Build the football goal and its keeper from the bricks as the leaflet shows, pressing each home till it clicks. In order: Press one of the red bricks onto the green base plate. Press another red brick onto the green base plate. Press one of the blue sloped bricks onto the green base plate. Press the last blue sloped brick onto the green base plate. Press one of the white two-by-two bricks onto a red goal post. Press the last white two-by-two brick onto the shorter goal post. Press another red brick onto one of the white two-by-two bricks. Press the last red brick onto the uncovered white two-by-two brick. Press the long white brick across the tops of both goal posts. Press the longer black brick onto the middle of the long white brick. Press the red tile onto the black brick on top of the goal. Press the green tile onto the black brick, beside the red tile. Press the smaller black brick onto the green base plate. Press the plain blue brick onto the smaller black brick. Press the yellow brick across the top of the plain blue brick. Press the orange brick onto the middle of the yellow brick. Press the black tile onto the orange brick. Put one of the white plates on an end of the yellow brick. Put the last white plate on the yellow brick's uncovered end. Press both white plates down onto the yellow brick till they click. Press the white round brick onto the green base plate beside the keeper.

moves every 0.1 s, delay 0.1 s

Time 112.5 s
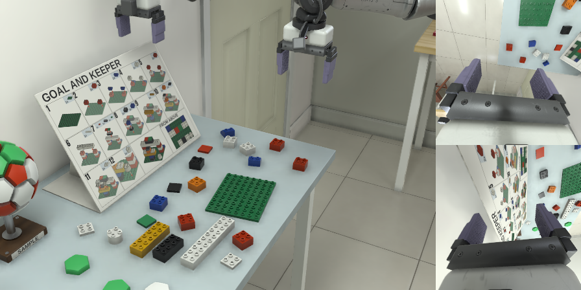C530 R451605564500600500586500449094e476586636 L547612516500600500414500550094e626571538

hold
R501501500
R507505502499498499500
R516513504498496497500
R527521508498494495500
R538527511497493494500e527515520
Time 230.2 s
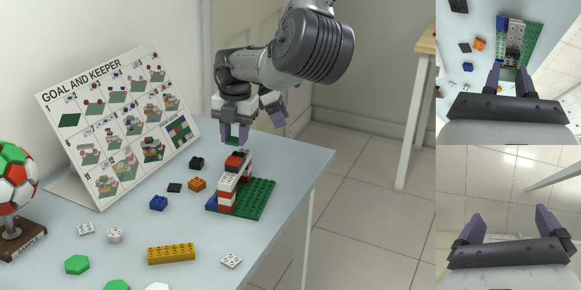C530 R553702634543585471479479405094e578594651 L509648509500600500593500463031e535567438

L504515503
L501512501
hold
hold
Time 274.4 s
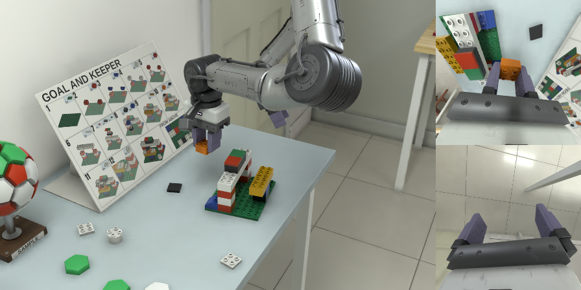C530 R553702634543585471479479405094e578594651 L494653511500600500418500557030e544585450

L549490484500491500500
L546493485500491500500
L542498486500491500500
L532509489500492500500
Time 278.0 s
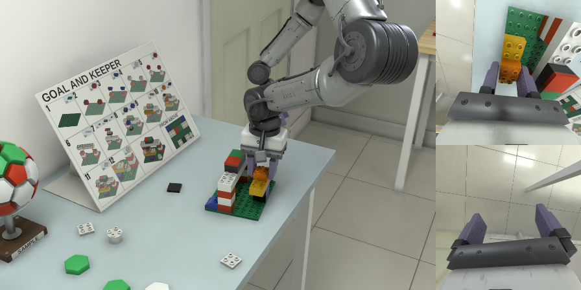C530 R553702634543585471479479405094e578594651 L524666500500600500406500534041e561572445

L500499500
L500495500
L500489500500500500506
L500479500
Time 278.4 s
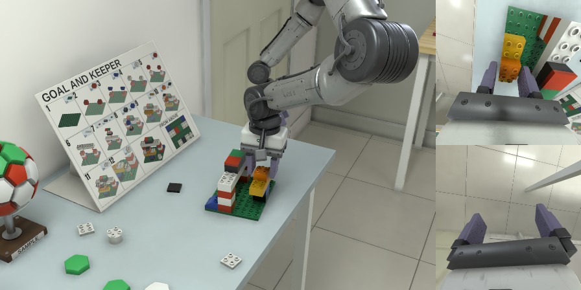C530 R553702634543585471479479405094e578594651 L524664500500600500406500534041e561572445

L499471500
L494469501500498500500
L487471502500497500500
L476480505500497500500
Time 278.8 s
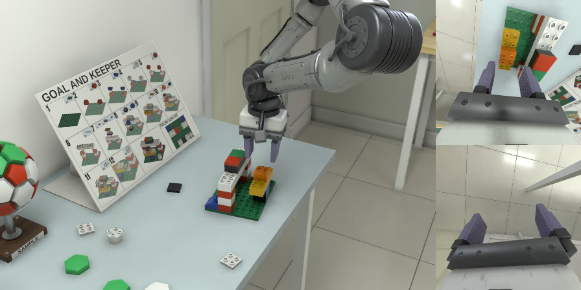C530 R553702634543585471479479405094e578594651 L523652500500600500405500532047e561565441

L466491507500496500500e486517504
L458500509500496500500
L453505509500496500500
L451507510500496500500
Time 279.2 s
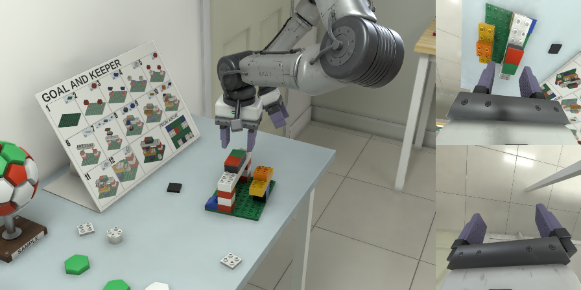C530 R553702634543585471479479405094e578595651 L508649504500600499404500527047e555571443

L451507510500496500500
L451507510500496500500
L452508509500496500500e469527520
L457511509500496500500e471522519
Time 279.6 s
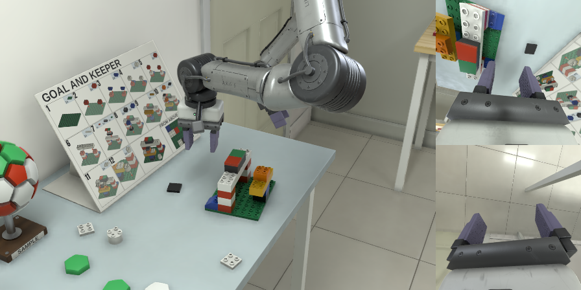C530 R553702634543585471479479405094e578594651 L487652508500600500402500521047e545586451

L463516507500497500500
L475525505500497500500
L485533503500497501500
L493535502500498501500
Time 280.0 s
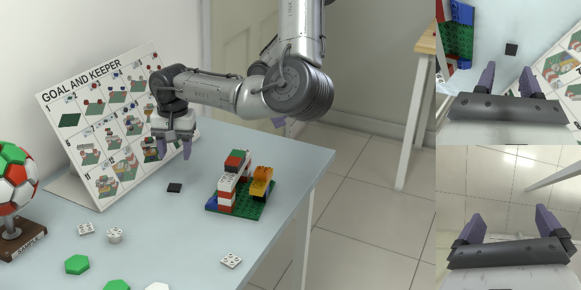C530 R553702634543585471479479405094e578594651 L473661511501600500401501516047e535595460

L498533500
L500525500500499500500
L501516500
hold
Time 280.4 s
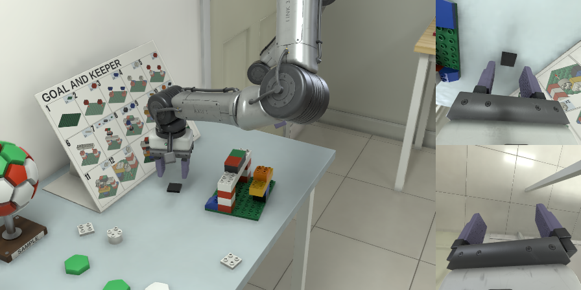C530 R553702634543585471479479405094e578594651 L472673511500600500401500514047e534600465

L500502500
hold
L500500500
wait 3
L500511500
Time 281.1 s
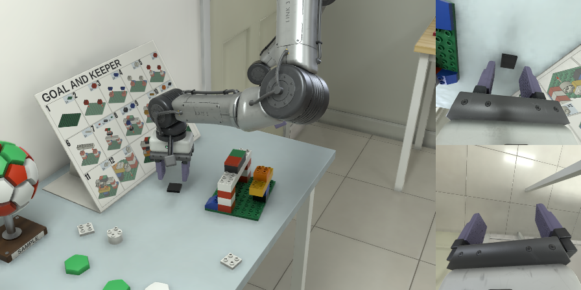C530 R553702634543585471479479405094e578594651 L472674511500600500401500514047e534600466

L500521500
L501522500e497505506
L500515500
L499508499
